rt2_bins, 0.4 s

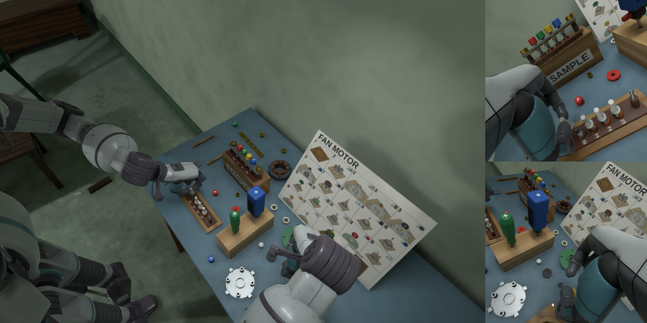R 534 -360 200, -30 7 -95, 77 61 -20, 8, tips 24 38 133, 26 78 136, 9 54 92. L 451 60 68, 7 1 -100, -100 -7 -7, 0, tips 24 -43 133, 27 -69 136, 9 -54 87. Base. Camera 286 -554 999, 32 53 -79, 84 -55 -2

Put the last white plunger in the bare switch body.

0 128 128 128 128 128 128 239 128 128 128 128 128 128 128 128 128 126 126 125 127 129 128 254 128 128 128 128 128 128 128 128 128 128 128 128
